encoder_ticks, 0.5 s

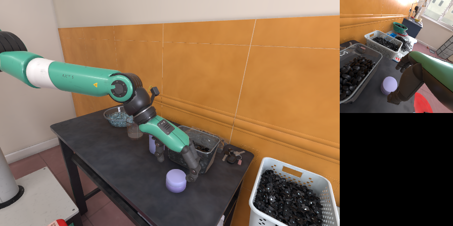R joints -29 35 50 -9 -48 31, 754 378 90, -2 17 -98, 100 9 0, 89, tips 21 3 153, 30 113 155, 6 113 155. Camera 980 58 428, -57 72 -40, 77 63 3
1720,2446,2620,1948,1500,2398,89,21,3,153,30,113,155,6,113,155

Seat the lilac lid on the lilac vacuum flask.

1712,2494,2450,1917,1620,2441,76,21,9,153,30,105,155,6,107,155
